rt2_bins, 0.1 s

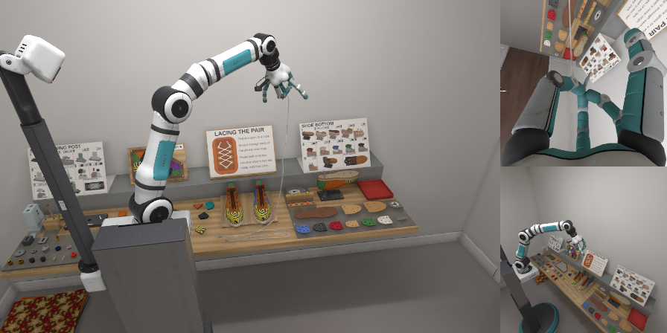R 448 -540 748, 33 -40 -86, 80 -37 48, 0, tips 0 -9 134, 90 -29 145, 7 7 134, -3 2 135, -89 -29 145. Base. Camera -833 -279 1203, 85 -6 -53, -10 -99 -5

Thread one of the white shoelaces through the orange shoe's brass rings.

0 128 128 128 128 128 128 255 128 128 128 128 128 128 128 128 128 128 128 128 128 128 128 128 128 128
